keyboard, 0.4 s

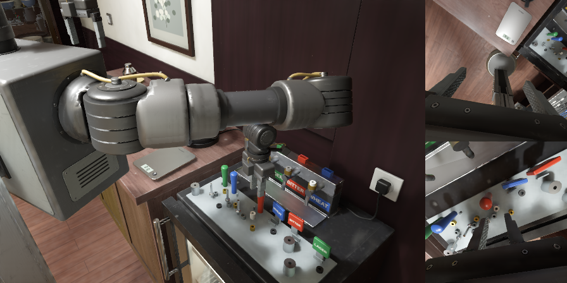R 113 634 728, 0 100 0, 43 0 -90, 32. L -387 206 933, 0 100 0, 87 0 -50, 110. Base. Camera 766, -2 53 85, 100 4 0

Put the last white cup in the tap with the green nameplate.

R> a9 f54 s4 e3
